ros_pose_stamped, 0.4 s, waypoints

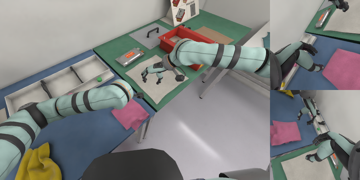R 454 -128 147, 0 0 -100, 39 92 0, 46, tips 13 10 105, 20 68 105, 5 68 106. L 409 33 99, 0 1 -100, -96 -28 0, 44, tips 12 -11 104, 20 -67 105, 5 -67 105. Base. Camera 115 -10 577, 57 -7 -82, -11 -99 1
right_pose: {position: {x: 0.4537, y: -0.1276, z: 0.1471}, orientation: {x: -0.198, y: -0.980, z: -0.001, w: 0.001}}
right_gripper: {position: 0.0456}
right_thumb: {thumb_x: 0.0128, thumb_y: 0.0101, thumb_z: 0.1046}
right_index: {index_x: 0.0198, index_y: 0.0684, index_z: 0.1051}
right_middle: {middle_x: 0.0053, middle_y: 0.0682, middle_z: 0.1057}
left_pose: {position: {x: 0.4089, y: 0.0333, z: 0.0988}, orientation: {x: -0.801, y: 0.599, z: 0.002, w: 0.002}}
left_gripper: {position: 0.0436}
left_thumb: {thumb_x: 0.0123, thumb_y: -0.0111, thumb_z: 0.1045}
left_index: {index_x: 0.0202, index_y: -0.0673, index_z: 0.1050}
left_middle: {middle_x: 0.0055, middle_y: -0.0674, middle_z: 0.1050}
base: {forward: 0.0000, left: 0.0000, turn_left: 0.000}

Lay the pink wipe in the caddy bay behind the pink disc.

right_pose: {position: {x: 0.4625, y: -0.1345, z: 0.1522}, orientation: {x: -0.175, y: -0.985, z: -0.003, w: 0.003}}
right_gripper: {position: 0.0458}
right_thumb: {thumb_x: 0.0129, thumb_y: 0.0101, thumb_z: 0.1045}
right_index: {index_x: 0.0198, index_y: 0.0680, index_z: 0.1051}
right_middle: {middle_x: 0.0053, middle_y: 0.0681, middle_z: 0.1056}
left_pose: {position: {x: 0.4069, y: 0.0190, z: 0.0971}, orientation: {x: -0.802, y: 0.597, z: 0.003, w: 0.002}}
left_gripper: {position: 0.0439}
left_thumb: {thumb_x: 0.0124, thumb_y: -0.0109, thumb_z: 0.1045}
left_index: {index_x: 0.0202, index_y: -0.0675, index_z: 0.1050}
left_middle: {middle_x: 0.0055, middle_y: -0.0675, middle_z: 0.1049}
base: {forward: 0.0001, left: -0.0001, turn_left: 0.000}
